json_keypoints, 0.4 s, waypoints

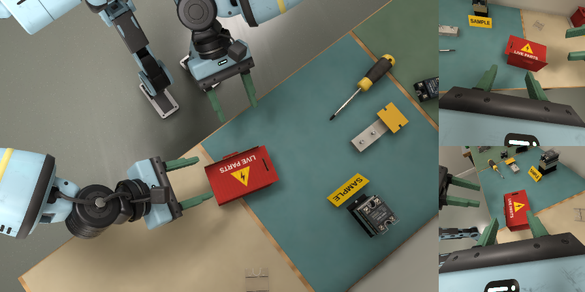R 512 -214 138, 20 79 -57, 97 -25 0, 60. L 441 -68 115, 75 -15 -64, -20 -98 0, 60. Base. Camera 611 -236 894, -16 12 -98, 60 80 0
{"right": {"points": [487.9, -309.1, 207.0, 473.5, -204.0, 138.3, 550.8, -223.7, 138.2]}, "left": {"points": [351.0, -49.6, 191.5, 433.5, -107.4, 115.0, 449.5, -29.1, 114.8]}, "base": [0.0, 0.0, 0.000]}

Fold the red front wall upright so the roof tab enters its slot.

{"right": {"points": [484.6, -321.4, 214.9, 469.4, -216.2, 146.3, 546.8, -235.4, 146.1]}, "left": {"points": [349.8, -43.5, 205.0, 431.3, -100.6, 127.0, 446.9, -22.2, 126.8]}, "base": [-0.9, 0.0, 0.000]}
